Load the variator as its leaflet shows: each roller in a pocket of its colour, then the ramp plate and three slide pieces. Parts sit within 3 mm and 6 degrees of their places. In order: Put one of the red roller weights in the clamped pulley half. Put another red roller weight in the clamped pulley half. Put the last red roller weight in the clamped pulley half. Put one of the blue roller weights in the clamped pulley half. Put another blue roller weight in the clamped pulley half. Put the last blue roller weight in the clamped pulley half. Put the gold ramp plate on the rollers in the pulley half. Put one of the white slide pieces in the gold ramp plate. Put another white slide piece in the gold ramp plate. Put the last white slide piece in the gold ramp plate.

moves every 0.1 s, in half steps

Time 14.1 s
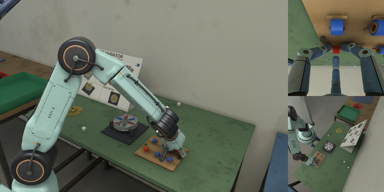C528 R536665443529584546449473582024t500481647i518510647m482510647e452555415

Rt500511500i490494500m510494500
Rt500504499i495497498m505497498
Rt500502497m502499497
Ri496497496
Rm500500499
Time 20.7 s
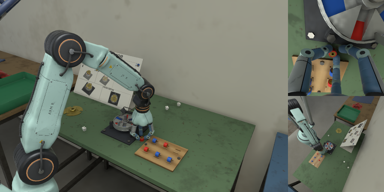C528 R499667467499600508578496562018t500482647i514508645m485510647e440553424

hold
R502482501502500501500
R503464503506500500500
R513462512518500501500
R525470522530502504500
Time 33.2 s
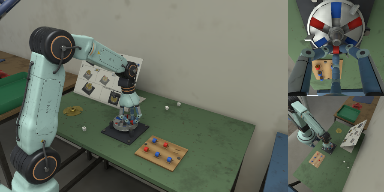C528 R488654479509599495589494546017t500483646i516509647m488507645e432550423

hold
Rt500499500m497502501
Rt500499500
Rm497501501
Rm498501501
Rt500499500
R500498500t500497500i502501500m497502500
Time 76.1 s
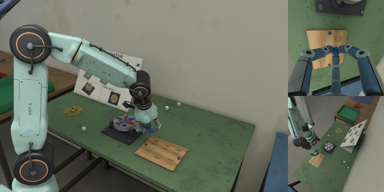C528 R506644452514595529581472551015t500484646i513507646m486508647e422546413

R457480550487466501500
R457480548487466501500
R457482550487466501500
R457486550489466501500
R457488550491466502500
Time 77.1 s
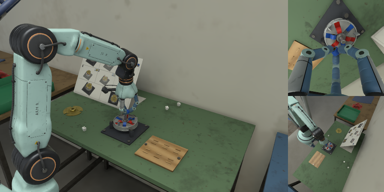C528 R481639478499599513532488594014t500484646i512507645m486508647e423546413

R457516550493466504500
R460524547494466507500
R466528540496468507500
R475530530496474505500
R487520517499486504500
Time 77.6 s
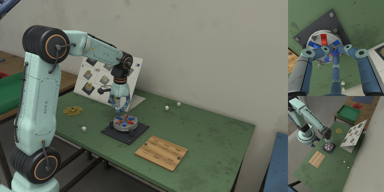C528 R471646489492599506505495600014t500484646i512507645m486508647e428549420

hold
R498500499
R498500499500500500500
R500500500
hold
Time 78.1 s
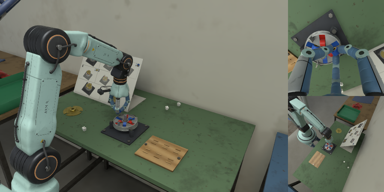C528 R471646489491599506505495600014t500484646i512507645m486508647e429549421

R504510499
R505522497498498499500
R504526499
R499522502
R498520501
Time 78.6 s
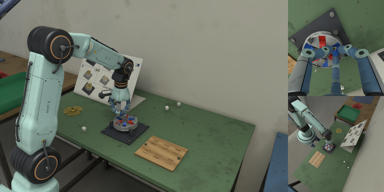C528 R472651489491599505504496600014t500484646i512507645m486508647e430550423

R498518499
R500514500
R500510500
hold
Ri499498499m502497499
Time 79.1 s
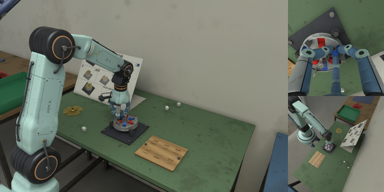C528 R471654489491599505504496600014t500484646i512507645m486508647e431550424

hold
hold
Rt500501500i499500500m501498499
Rt500499500i500501500m501500500
Rt500498500i502502500m498501500
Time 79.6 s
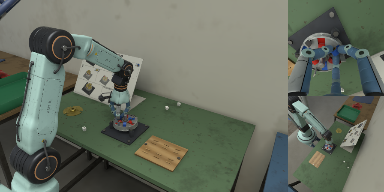C528 R471654489491599505504495600015t500483646i512506645m486509647e431550424

Rt500497500i503502501m497502500
Ri503502501
hold
Rt500499500i502502501
Ri502502501
Rt500499500i502502501
hold
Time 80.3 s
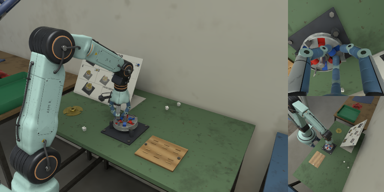C528 R471654489491599505504495600023t500480646i516510646m483510647e431550424

hold
R498482501503500497500t500490500i509505500m491505500
R495464503506500493500
R482466505515498485500
R468478512524496480500
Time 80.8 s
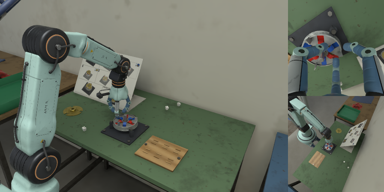C528 R470649490497599510503490599041t500471646i524514647m475515647e427548419

R458486517529494477500
R455490520529494477500
R452494524531494480500
R444496528533492480500
R433500533531488486500
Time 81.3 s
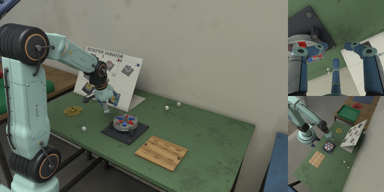C528 R458646497515591538492463592044t500470646i526515647m474515647e419545404

R420502542527486491500
R412506548517484499500
R404508554507482504500
R403512556500480506500
R406516553496482507500
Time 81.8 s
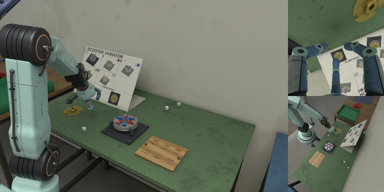C528 R434647510510585552478451584044t500470646i526515647m474515647e422545405

R411518550485482508500
R422518547473484507500
R434520542465486507500
R447518535463490504500
R454518529464492502500
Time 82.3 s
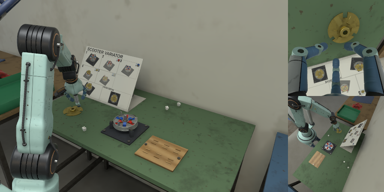C528 R414653521500595530469471591044t500470646i526515647m474515647e422550426

R459518526462492502500
R464520525463492500500
R469522522465492498500
R482514512480496498500
hold
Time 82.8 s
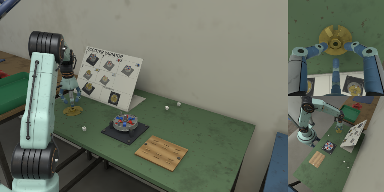C528 R405658526500600500463500593044t500470646i526515647m474515647e418559447

R501500498
hold
hold
hold
R500514500
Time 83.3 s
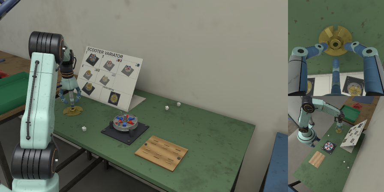C528 R405658526500600500463500593044t500470646i526515647m474515647e418559447

R502526501
R502532501
R500532500
R500528500
R500520500
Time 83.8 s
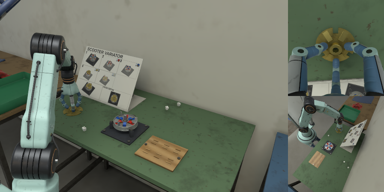C528 R405666526500600500463500593044t500470646i526515647m474515647e418561450

R501514498
R500508500
R500504500
R500502500
hold
Rt500506500i495497500m506497500
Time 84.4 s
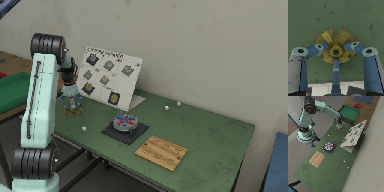C528 R405667525500600500463500593043t500470646i526515647m474515647e418562450

Rt500512500i490494500m511494500
Rt500512500i490494500m511493500
Rt500501500i498499499m503498499
Rt500503498i495497497m504497497
Rt500504497i493496496m506497496
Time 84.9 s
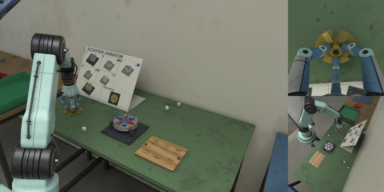C528 R405667525500600500463500593027t500478646i519511646m482511646e418562450

Rt500503498i496497498m503498498
Rt500502499
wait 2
R502484499
R510468494
R529458485500498500500t500504499m504498499
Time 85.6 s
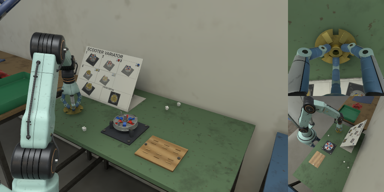C528 R406663525500600500463500593027t500478646i519511646m481511646e418560449

R549456472i496497498
R567456461500498500500i495496498m505497498
R575460455500496500500t500504498
R580462454
R581464454498496499500
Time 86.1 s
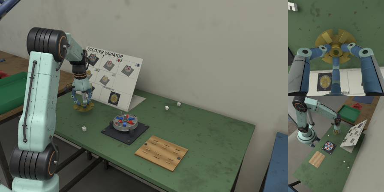C528 R426653514499600501460499592027t500478646i519510646m482511646e423553435

R584468453
R584470453499498498500
R582472452499498498500
R582472452499496498500
R584474451
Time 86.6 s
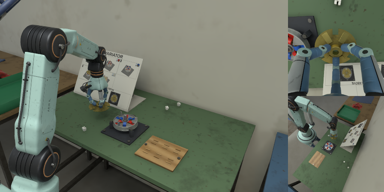C528 R449645501500600500457500591027t500478646i519510646m482511646e426549424

R584478453500496500500
R584482453
R586484452499498498500
R581490454499498498500
R576496459499496498500
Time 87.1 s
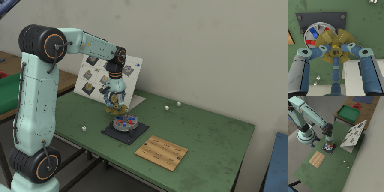C528 R471641488499600501455499589027t500478646i519510646m482511646e427548419

R562506465
R542514477
R522510488
R507502496
hold
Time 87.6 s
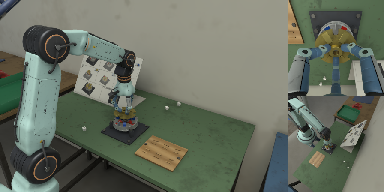C528 R479643484500600500454500589027t500478646i519510646m482510646e429549420

hold
R499504502
R499510502
R500512500500502500500
R502510501
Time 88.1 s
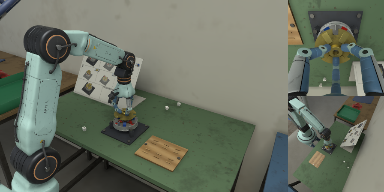C528 R479645484500600500455500589027t500478646i519510646m482510646e429549421

R502510501
R500510500
R498512499502500501500t500505498m504496498
R500514500
R500518500
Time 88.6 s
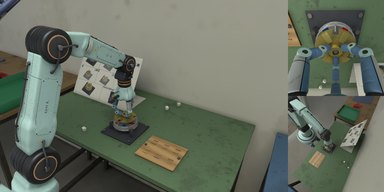C528 R480649484500600501455499589027t500478646i519510646m481510646e430549422

R500518500
R500514500
R500510500
R500506500
hold
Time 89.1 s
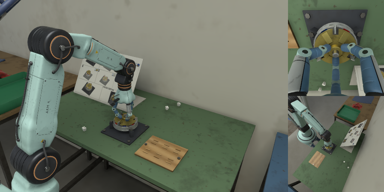C528 R479652484500600501455499589027t500478646i519510646m481510646e431550423

hold
R500500500t500504499i496497498m503498499
Rt500501500i499499500m501499500
Rt500499500i501501500m499501500
Rt500497500i503502500m497502500
Rt500497500
Ri502501500
Rt500498500
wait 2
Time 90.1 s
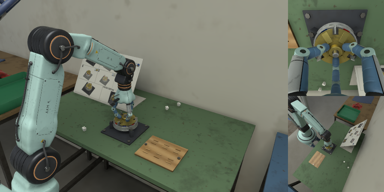C528 R479652484500600501455499589034t500474646i522512646m478512646e431550423

hold
R500482500501500498500t500501500i498499499m503499499
R502464501505502495500t500504499i493497498m507497498
R507462506514504487500t500505499i493497498m507496498
R513472512522504481500t500501501i500501501m499501501
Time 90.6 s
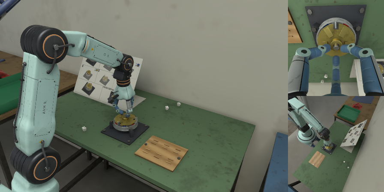C528 R481646485507599508456495590023t500478645i517510645m484509645e428548419

R522478519527506478500t500501500i499500500m501500500
R529486523527506478500t500499501i504502502m496502502
R534490528529506479500
R537494531529508479500m497501501
R542496535529510479500
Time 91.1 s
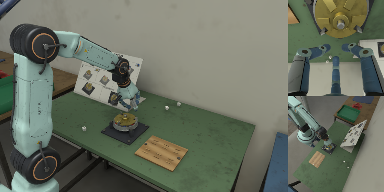C528 R490642494526591532460480589030t500477647i520512647m480511647e423546413

R549500541530510481500
R562504553527510485500
R572508562524512490500
R577510567516512496500
R579512568510514501500
